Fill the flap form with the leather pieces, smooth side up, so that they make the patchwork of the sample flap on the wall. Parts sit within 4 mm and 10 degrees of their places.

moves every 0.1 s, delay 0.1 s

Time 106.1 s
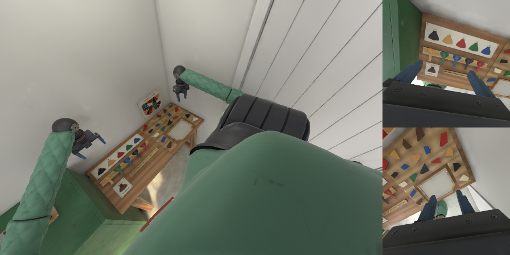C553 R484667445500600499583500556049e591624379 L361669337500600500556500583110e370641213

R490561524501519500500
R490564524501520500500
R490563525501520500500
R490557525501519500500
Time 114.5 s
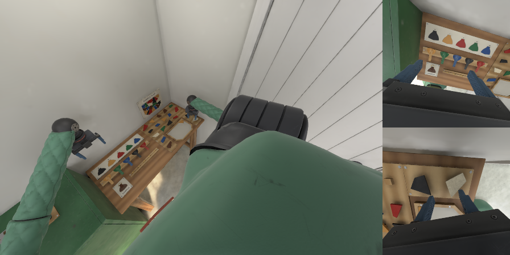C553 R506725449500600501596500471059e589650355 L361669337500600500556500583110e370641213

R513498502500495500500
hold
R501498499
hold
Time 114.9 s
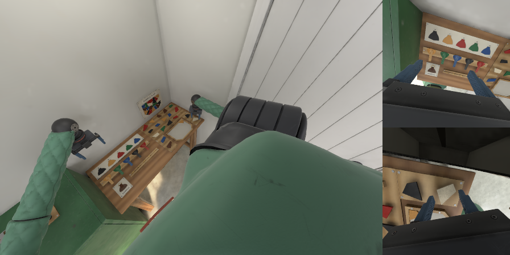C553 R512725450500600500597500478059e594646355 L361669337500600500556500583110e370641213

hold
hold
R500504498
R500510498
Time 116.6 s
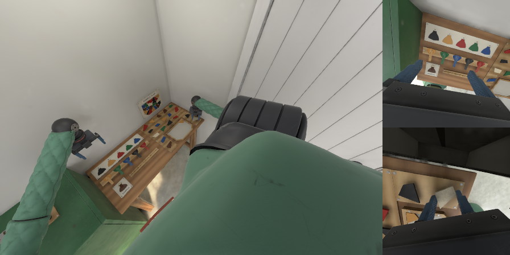C553 R512727450500600500597500477047e594647355 L361669337500600500556500583110e370641213

R496489496500510500500
R492493494500519500500
R487496492500529500500
R484498490500536500500
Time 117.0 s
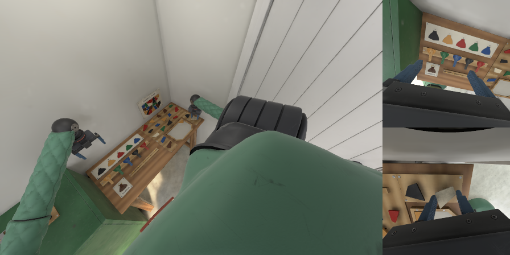C553 R509724448500600500590500457047e592649353 L361669337500600500556500583110e370641213

R482498489500540500500
R481499488500542500500e465526484
R481498488500542500500
R482498488500542499500
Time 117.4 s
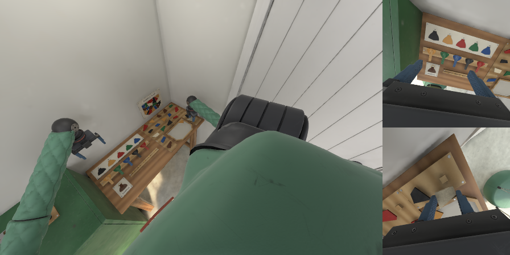C553 R502724444500600500551500414047e581660345 L361669337500600500556500583110e370641213

R482498489500541499500
R482499489501542500500
R482499489501540500500e458519481
R483498488500539499500e459515484
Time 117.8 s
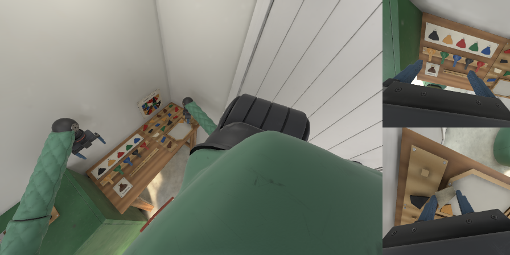C553 R494724440500600500490500400047e566671334 L361669337500600500556500583110e371641213

R486501491500534499500
R489508492500526500500
R492510494500518500500
R496508497501510500500
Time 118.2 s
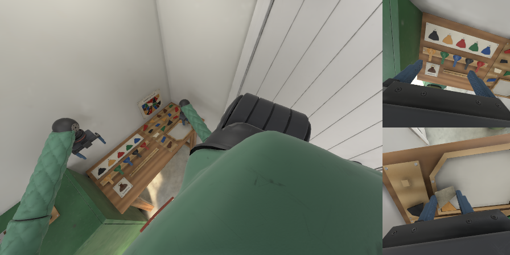C552 R489727436500600499447499415047e551677326 L362669337500600500556500583110e371641214

R498504498501505500500
R500501498
hold
hold
hold
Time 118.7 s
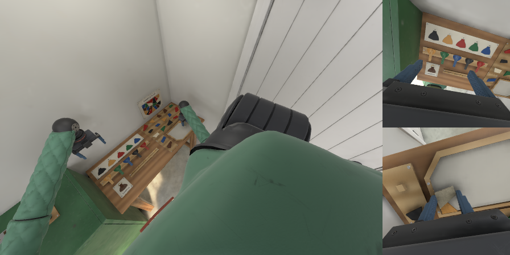C552 R488729436500600500441500419047e547678324 L362669337500600500556500583110e371641214

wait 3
R501499499
R501500499
R501501499
R501501499
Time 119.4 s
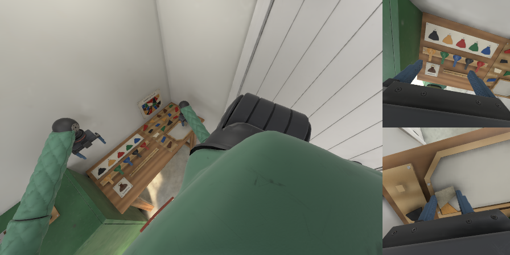C552 R488729436500600500441500419047e548678324 L362669337500600500556500583110e371641214

R501500500
R500499500
R500498500
hold
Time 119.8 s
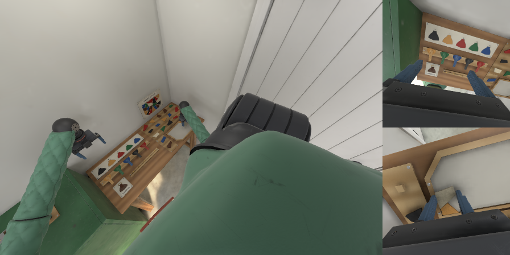C552 R488730436500600500441500419047e547678324 L362669337500600500556500583110e371641214

hold
hold
R500498499500500500504
hold
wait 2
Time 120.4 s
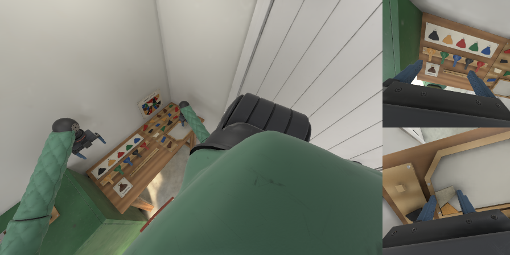C552 R488730437500600500441500419051e547678324 L362669337500600500556500583110e371641214

R500495499
R500489499
R501488499
R501493498
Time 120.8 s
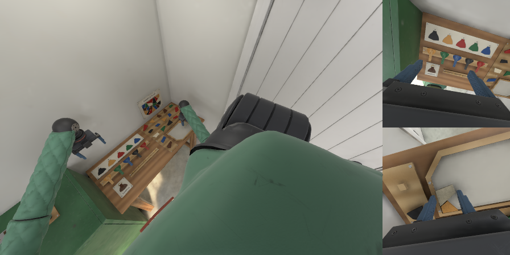C552 R488728437500600500441500419051e547678324 L362669337500600500556500583110e371641214

hold
hold
hold
R500496500500497500505
R501494501500493500500e505496512
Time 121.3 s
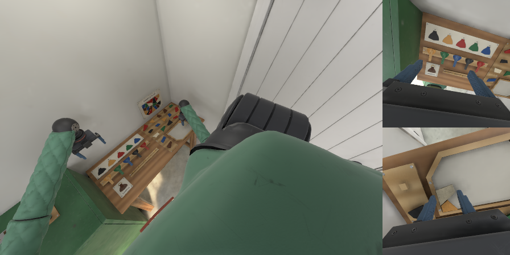C552 R488727436500600500441500419051e547678324 L362669337500600500556500583110e371641214

R502492504500484500500e513492518
R503492508500474500500e518488524
R503494511500464500500e523484530
R503497512500458500500e526481534
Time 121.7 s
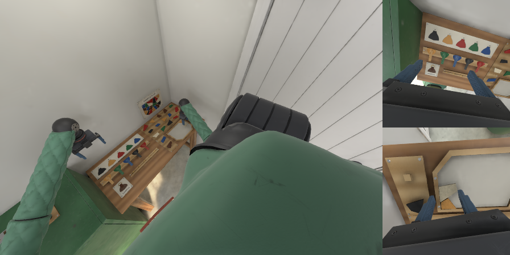C552 R489725439500600500462500407056e554675330 L362669337500600500556500583110e371641214

R504498512500455501500e526479535
R504498513500455501500e523477534
R504497513500455501500e520476535
R504497513500455500500
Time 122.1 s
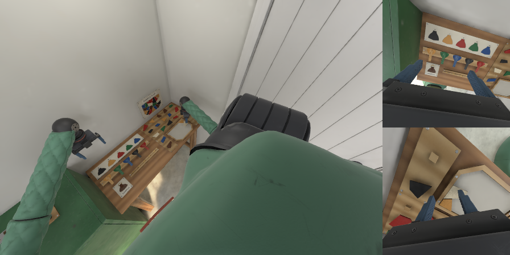C553 R490725444500600500527500404056e567666343 L362669337500600500556500583110e371641213

R504497513500455500500
R504498513500454501500
R505498513500454501500
R505498513500454500500
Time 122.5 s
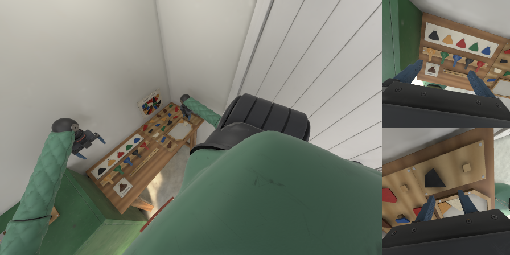C553 R491725450500600500581500442056e575656356 L361669337500600500556500583110e371641213

R504497512500455500500
R503497513500454500500
R504497512500456500500
R504497511500460501500
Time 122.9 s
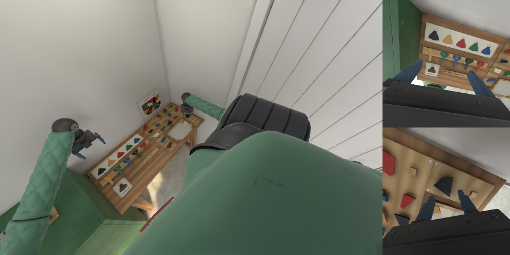C553 R493725456500600500600500507056e580645367 L361669337500600500556500583110e370641213

R503498509500466501500
R502499506500475500500
R502499504500484500500
R501498501500492500500
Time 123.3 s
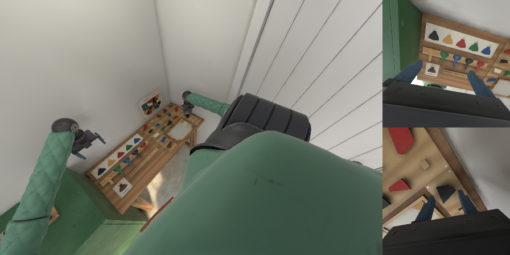C553 R494725461500600500584500555056e581638373 L361669336500600500556500583110e370641213

hold
hold
hold
R501504499
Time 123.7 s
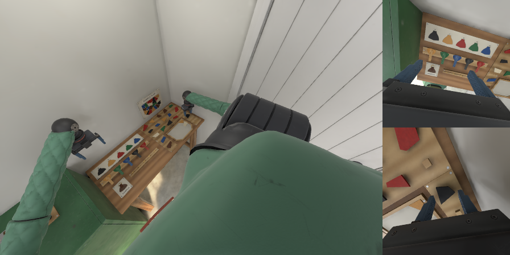C553 R494725461500600500579500561056e581637374 L361669336500600500556500583110e370641213

R501510499
R501509498
R501503499
R500500499
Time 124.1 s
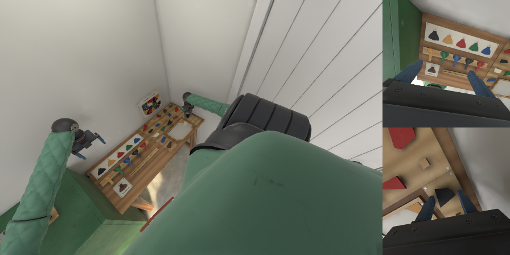C553 R494729461500600500580500561056e580639373 L361669336500600500556500583110e370641213

hold
hold
hold
R501497498500500500494
R501497498500500500487
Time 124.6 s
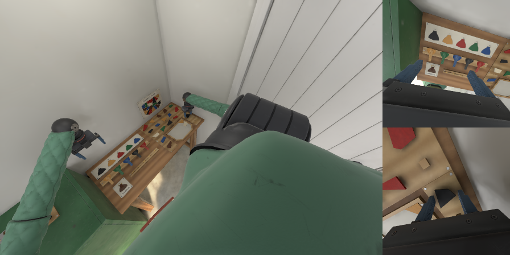C553 R494729461500600500580500561056e580639373 L361669336500600500556500583110e370641213

hold
hold
hold
R500497498
R500493498
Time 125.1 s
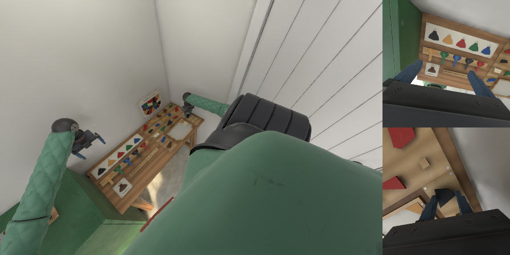C553 R494729461500600500580500561045e580639373 L361669336500600500556500583110e370641213

R501489498
R501487497500503500500
R501488493500507500500
R502492483500516500500
